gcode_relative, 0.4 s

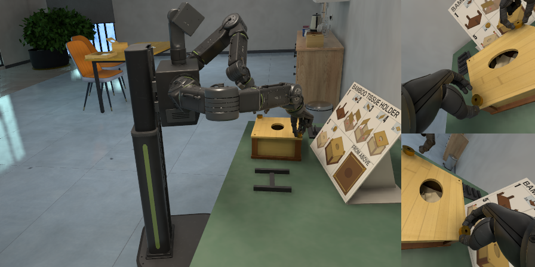R 479 -246 112, 0 1 -100, 75 66 0, 16, tips 13 25 104, 20 53 105, 7 54 105, -9 36 47, -18 35 43. L 384 -12 128, 0 0 -100, -100 2 0, 34, tips 13 -16 104, 20 -62 105, 5 -63 105, -9 -33 56, -18 -33 50. Base. Camera 111 -1396 592, 1 93 -37, 100 -3 -6

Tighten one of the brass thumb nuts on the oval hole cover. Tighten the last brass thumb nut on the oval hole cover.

T1 G91 G1 X0.2 Y-0.3 Z-0.2 A0.0 B0.0 C0.0 S1.1
T2 G91 G1 X-1.2 Y-1.4 Z0.0 A-0.1 B-0.2 C16.2 S33.8
